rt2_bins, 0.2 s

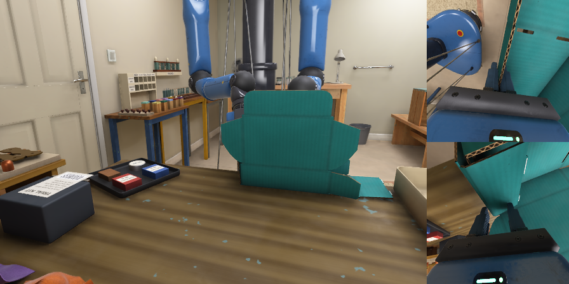R 458 34 78, 59 15 -79, 6 97 23, 41. L 365 164 15, 2 -3 -100, 100 -6 2, 7. Base. Camera 1119 134 288, -93 -27 -26, -27 96 -2

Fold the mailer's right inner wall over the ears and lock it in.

0 128 128 137 134 127 127 146 128 128 128 128 128 128 254 128 128 128
